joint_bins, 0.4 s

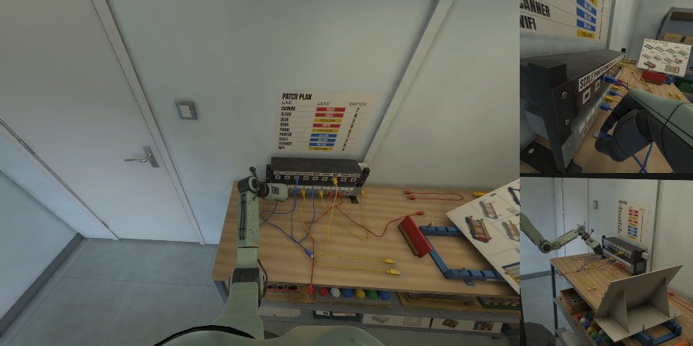R joints 41 28 84 -41 -86 93, 493 -551 77, 29 -36 -89, -68 -73 7, 4, tips 22 39 149, 23 68 151, 9 54 76, -14 51 68. Torso joints 644. Base. Head -43 41. Camera 92 -57 782, 55 -51 -66, -68 -74 0

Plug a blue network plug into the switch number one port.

128 127 129 128 131 128 0 128 128 128 128 128 128 128 128 128 128 128 128 128 128 128 128 128 128
